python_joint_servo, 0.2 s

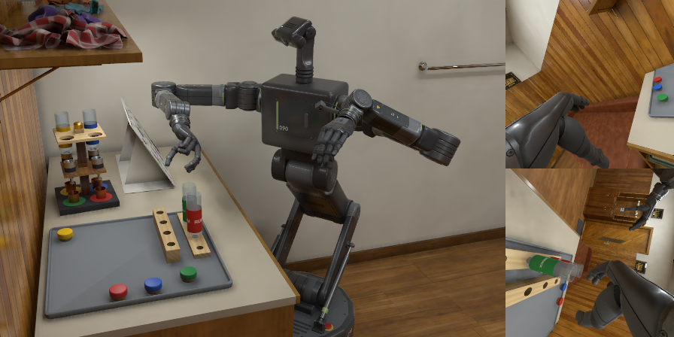R joints 94 63 -86 115 80 -30 -56, 546 -171 1043, 83 4 -55, -5 100 0, 61, tips 15 9 124, 24 85 126, 6 84 125, -10 41 66, -22 39 59. L joints 76 70 -45 128 49 -75 53, 497 289 1135, 50 0 -87, -87 0 -50, 96, tips 15 12 123, 21 -106 124, 4 -106 125, -13 -107 122, -28 -104 102. Torso joints 265. Base. Camera 1766 796 1665, -80 -46 -38, -50 86 1
right.servo_j([1.633, 1.105, -1.501, 2.003, 1.397, -0.531, -0.971])
right.gripper.move(0.061)
right.move_thumb(0.015, 0.009, 0.124)
right.move_index(0.024, 0.085, 0.126)
right.move_middle(0.006, 0.084, 0.125)
right.move_ring(-0.010, 0.041, 0.066)
right.move_little(-0.022, 0.039, 0.059)
left.servo_j([1.325, 1.217, -0.787, 2.236, 0.851, -1.316, 0.924])
left.gripper.move(0.096)
left.move_thumb(0.015, 0.012, 0.123)
left.move_index(0.021, -0.106, 0.124)
left.move_middle(0.004, -0.106, 0.125)
left.move_ring(-0.013, -0.107, 0.122)
left.move_little(-0.028, -0.104, 0.102)
torso.move(0.265)
base.move(0.000, 0.000, 0.000)

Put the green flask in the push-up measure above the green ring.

right.servo_j([1.586, 1.013, -1.498, 2.022, 1.153, -0.544, -0.739])
right.gripper.move(0.060)
right.move_little(-0.021, 0.039, 0.059)
